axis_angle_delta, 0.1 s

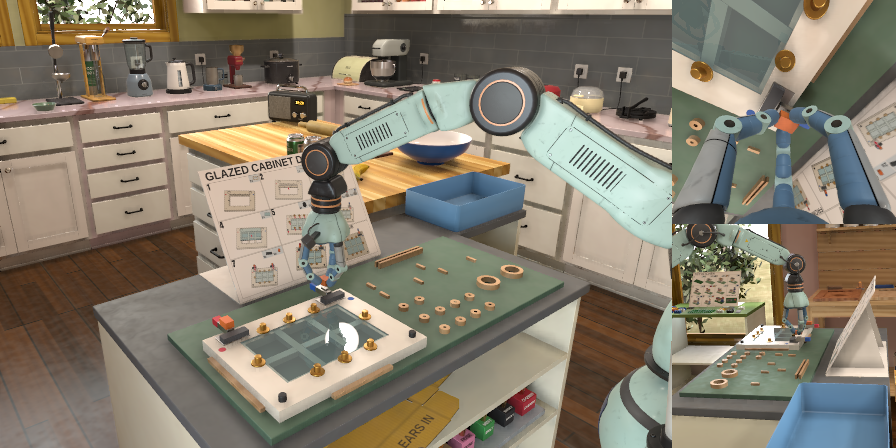R 568 242 80, 1 0 -100, 100 0 1, 16, tips 0 -15 146, 15 7 146, -15 7 146. Base. Camera -241 878 586, 72 -59 -35, -63 -77 0

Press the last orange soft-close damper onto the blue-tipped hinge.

position: 0.0 0.0 -0.1; rotation: 0.22 -0.94 -0.28 0.6; gripper: 0.1; thumb: 0.0 0.3 -0.2; index: -0.6 -0.3 -0.2; middle: 0.6 -0.3 -0.3
base: 0.0 0.0 0.0
